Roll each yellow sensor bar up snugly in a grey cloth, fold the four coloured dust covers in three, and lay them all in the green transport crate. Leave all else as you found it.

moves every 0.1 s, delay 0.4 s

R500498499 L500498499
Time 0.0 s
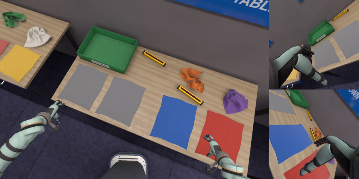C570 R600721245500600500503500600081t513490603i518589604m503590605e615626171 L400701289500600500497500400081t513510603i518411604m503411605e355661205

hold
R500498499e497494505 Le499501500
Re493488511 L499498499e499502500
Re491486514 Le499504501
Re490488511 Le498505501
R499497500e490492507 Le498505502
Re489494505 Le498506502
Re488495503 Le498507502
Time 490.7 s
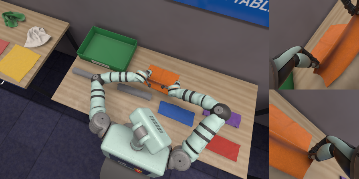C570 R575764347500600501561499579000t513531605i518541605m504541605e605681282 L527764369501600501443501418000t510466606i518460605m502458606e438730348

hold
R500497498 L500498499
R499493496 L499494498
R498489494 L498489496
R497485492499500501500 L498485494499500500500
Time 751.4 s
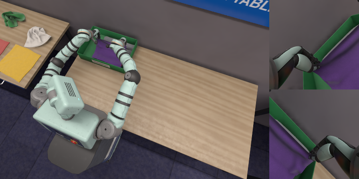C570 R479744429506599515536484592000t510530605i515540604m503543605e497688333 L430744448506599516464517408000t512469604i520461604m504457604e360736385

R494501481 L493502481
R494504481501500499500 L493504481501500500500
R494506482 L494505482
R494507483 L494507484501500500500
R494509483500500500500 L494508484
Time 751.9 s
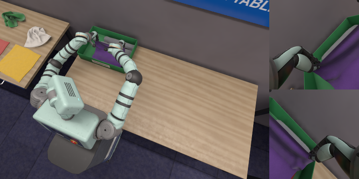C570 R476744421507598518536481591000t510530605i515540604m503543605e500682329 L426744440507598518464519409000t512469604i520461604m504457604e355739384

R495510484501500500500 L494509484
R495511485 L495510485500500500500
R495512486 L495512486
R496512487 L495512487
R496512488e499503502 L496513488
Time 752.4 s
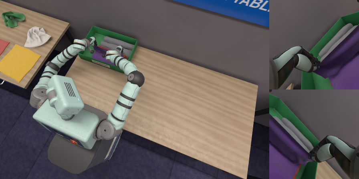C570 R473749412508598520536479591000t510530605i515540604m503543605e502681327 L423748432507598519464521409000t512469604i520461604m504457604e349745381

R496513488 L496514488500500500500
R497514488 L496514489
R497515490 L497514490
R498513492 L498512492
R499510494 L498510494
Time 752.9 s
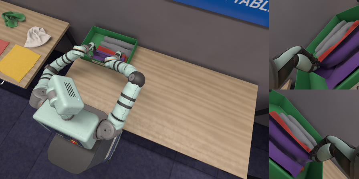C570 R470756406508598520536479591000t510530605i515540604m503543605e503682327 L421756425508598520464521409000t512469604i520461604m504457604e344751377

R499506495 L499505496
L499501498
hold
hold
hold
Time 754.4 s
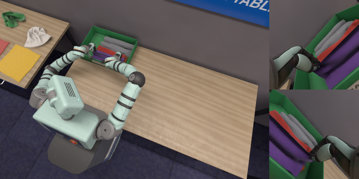C570 R471754408508598519536479591000t510530605i515540604m503543605e503682327 L422754428507598519464521409000t512469604i520461604m504457604e346749378

R507487515 L506486516501500500500
R508489516501500499500 L507488517
R508491517 L507490517502500500500
R508493518 L507492518
R508494518502500500500 L507495518502500499500
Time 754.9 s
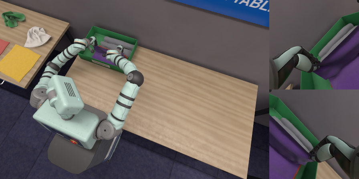C570 R474747416508598519536479591000t510530605i515540604m503543605e501681327 L425747436508598519464520409000t512468604i520461604m504457604e350744381

R507497518 L507497518
R508499518502500499500 L507499518
R508500517 L507500518502500500500
R506501514502500499500 L506501514
R505501509 L504500509
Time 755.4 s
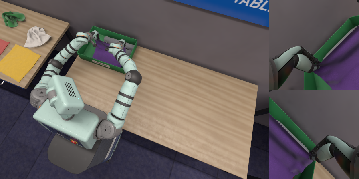C570 R479744428508598521536478591000t510530605i515540604m503543605e498686331 L429744447509597521464522409000t512468604i520461604m504457604e358738384

R503500503 L502499504501500499500
L500498500
R500498498 L499498498501500500500
hold
hold
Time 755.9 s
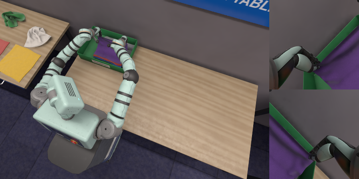C570 R482745435509597522535476590000t510530605i515540604m503543605e495691334 L432745454509597522464523410000t512468604i520461604m504457604e362736385

hold
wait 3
R499497495499501501500 L499497496
R498496491 L497496492499500501500
R496496487 L495496487
R494498483499500500500 L494498484
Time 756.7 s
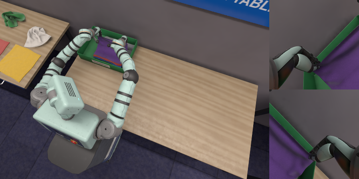C570 R482745435509597523535476590000t510530605i515540604m503543605e495691335 L432745454509597523464524410000t512468604i520461604m504457604e362736385

R494501482e504492495 L494501483499500500500
R494503482e503492496 L494503483
R494505483 L494504483
R494505484 L494505483
R495506484 L494506484
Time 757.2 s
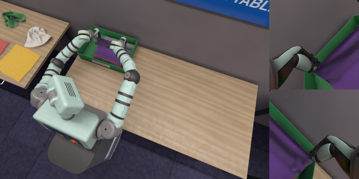C570 R480744429508597521537477590000t510530605i515540604m503543605e497686332 L430744449509597522464523410000t512468604i520461604m504457604e359739384

R495508484 L494508485
R495509485 L495509485
R495510486 L495510486
R496511486 L495510487
R496511486 L496510487
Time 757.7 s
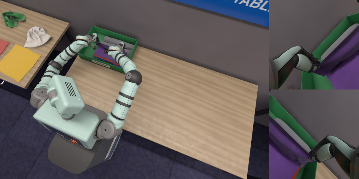C570 R477747422509597521536477590000t510530605i515540604m503543605e499684330 L427748441509597521464523410000t512468604i520461604m504457604e354743383

R496511487 L496511487
R496512487 L495512487
R496512488 L496511488
R496511488 L496511488
R496512488 L496512488
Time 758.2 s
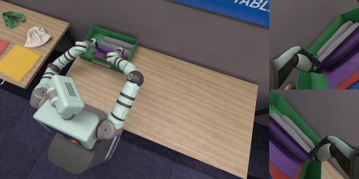C570 R474754415509597521536477590000t510530605i515540604m503543605e501684329 L424754434508597521464523410000t512468604i520461604m504457604e349749380

R497512489e499505502 L496512489e492505494
R497509490 L497509491
R498506493 L497506493
R499503496 L499502496
hold
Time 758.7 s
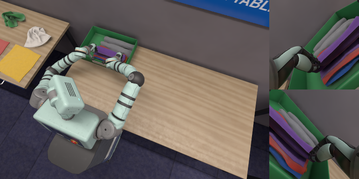C570 R471762408509597521536477590000t510530605i515540604m503543605e502687329 L422762428508597521464523409000t512468604i520461604m504457604e344754375

hold
hold
R499498495500499500500 L498498495
R499498492 L497498493
R499498494 L498499495
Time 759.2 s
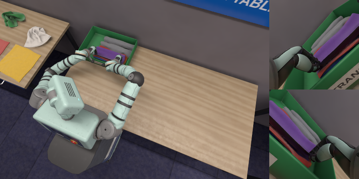C570 R470765406508597521536478590000t510530605i515540604m503543605e502687330 L421765426508597521464523409000t512468604i520461604m504457604e342755374

hold
L500498499
hold
Rt505520493
Rt504513495i502496498m501500498 Lt502489496i497503498m499499499
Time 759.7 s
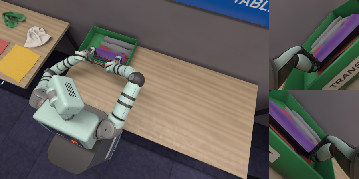C570 R470765404508597521536478591000t510530605i515540604m503543605e503687329 L420765424508597521464523409000t512468604i520461604m504457604e342756374

Rt503501499i502507501m501508500 Lt501501499i498492501m499491501
Rt503492500i502516501m501514500 Lt501510500i499484501m499488501
Rt502489500i502517500m500513500 Lt501512500i499483500m500486501
Rm500509500 Lt501511501i499486500m500491501
Rt500495500i501506500m500503500 Lt500505500i499494500m500496500
Ri500501500
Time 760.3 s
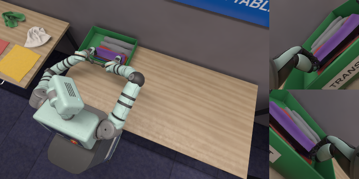C570 R470765404508597521536478591005t512530604i517546605m504550605e503687329 L420765424508597521464523409004t512469604i519455605m503451605e342756374

hold
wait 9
R499495496499500501500 L499495495498500501500
R498491493498500502500 L499491493497500501500
R498486492496500502500 L498485492496500502500
R499482493494500502500 L498481493494500503500
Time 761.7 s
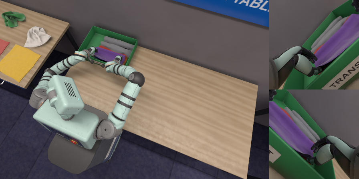C570 R470765404508597521536478591025t512520604i518558605m504558605e503687329 L420765424508597521464523409024t513479604i518442605m503443605e342756374

R499478495493500502500 L499478495493500503500
R498477496493500503500 L499477496493500502500
R499477496494500503500 L499477496494500502500
R500477496495500502500 L499478496495500503500
R499478495495500501500e497488495 L499478495495500502500
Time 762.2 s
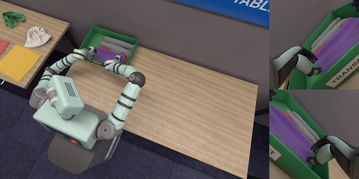C570 R469760402505599515536484592025t512520604i518558605m504558605e504682327 L419759421506599514464515408025t513479604i518442605m503443605e343753376

R498479495496500501500 L498478495496500502500
R498482496497500501500 L498482496497500501500
R499487497498500501500 L499487497498500501500
R500493498 L500492498
hold
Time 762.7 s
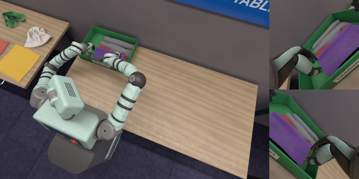C570 R468747399501600503537497593025t512520604i518558605m504558605e503673322 L418747419501600502463503407025t513479604i518442605m503442605e347741382

hold
R506495491499500500500t500498500i500503500m500503500 L497496493499499500500t500503500i500497500m500497500
R512492482t500492500i500508500m500509500 L493493488t500509500i500491500m500491500
R519488474499500500500t500486500i500514500m500514500 L490490483499500500500t500514500i500486500m500486500
R524486468t500483500i500517500m500517500 L488489479498500501500t500517500i500483500m500483500
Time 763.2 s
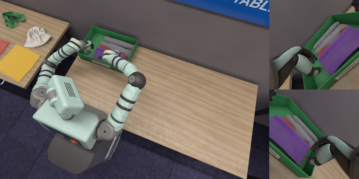C570 R467743399500600501537499593025t512520604i518558605m504558605e503672321 L418743418500600500463500407025t513479604i518442605m503443605e347738383

R526487466498500501500t500481500i500518500m500518500 L487489478498500501500t500518500i500482500m500482500e487488501
R527489466497500501500t500481499i500518499m500518500 L487489479497500501500t500518499i500485500m500481500e487488500
R528492466t500486498m500514500 L488492481497500501500t500514499
R528493466498501500500i500507499m500508500 L488493482497500501500i500493499
R528496466497501500500 L488494483497500501500
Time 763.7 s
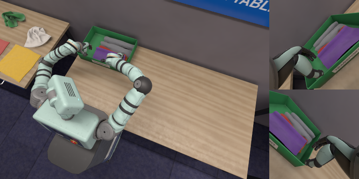C570 R476738386499600500536501593055t512506605i518573606m504573605e515668308 L413739411499600498464498407055t513494604i518426606m503427605e340732383

R528497466 L489494484497500501500
R529497466498500500500e518507461 L490495484
R530497466498500501500 L490496485498500501500
R530497467498500501500 L489496486497500501500
R530498467497500500500 L489496486497500501500e492493496
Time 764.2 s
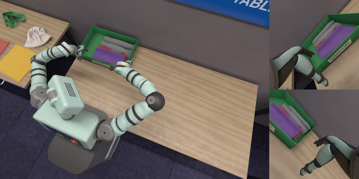C570 R491735368498600496537504593081t512490603i518588605m503589605e528670287 L406736401498600494464493407081t512510603i518413605m503411605e331724382

R530498467 L490497487497500501500e494496497
R530498468498500500500 L491497489
R525499474 L493497491498500501500
R517499481 L495498494
R509499490 L497499497
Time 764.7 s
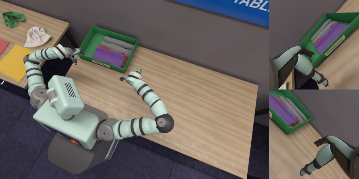C570 R508734350497600494537507593081t512489603i518588605m503590605e535678262 L400734393496599489464489407081t513510603i518413605m503411605e325719380

R502498497499500500500
hold
hold
hold
hold
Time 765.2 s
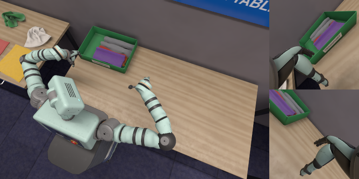C570 R517734340497600492536508593081t512489603i518588605m503590605e537685251 L398734390495599487464486408081t513510603i518413605m503411605e323717379

hold
hold
R500499499
hold
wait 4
R498498499 L498499499
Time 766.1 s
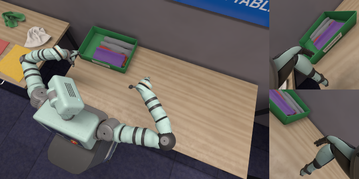C570 R517734340497600492536509593081t512489603i518588605m503590605e536685251 L398734390495599487464486408081t513510603i518413605m503411605e323717379

hold
hold
hold
hold
hold
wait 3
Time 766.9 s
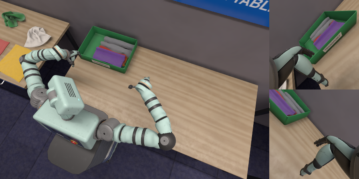C570 R517734340497600492536509593081t512489603i518588605m503590605e537685251 L397734390495599487464486408081t513510603i518413605m503411605e322717378

hold
hold
hold
hold
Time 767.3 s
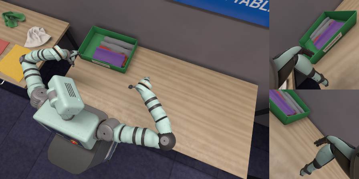C570 R517734340497600492536509593081t512489603i518588605m503590605e537685251 L397734390495599487464486408081t513510603i518413605m503411605e322717379

hold
hold
hold
hold
hold
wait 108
done
